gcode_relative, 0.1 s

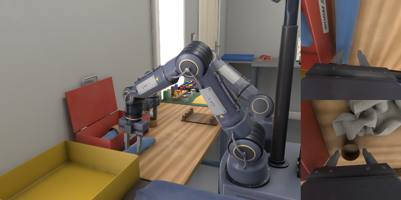R 603 -139 41, 0 0 -100, 0 -100 0, 74. L 494 236 61, 9 0 -100, -100 -1 -9, 44. Camera -61 1112 560, 45 -85 -28, -89 -46 -4

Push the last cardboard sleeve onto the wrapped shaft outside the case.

T1 G91 G1 X0.1 Y-0.2 Z-1.2
T2 G91 G1 X2.9 Y-8.8 Z0.3 A0.0 B-1.2 C0.1 S52.9
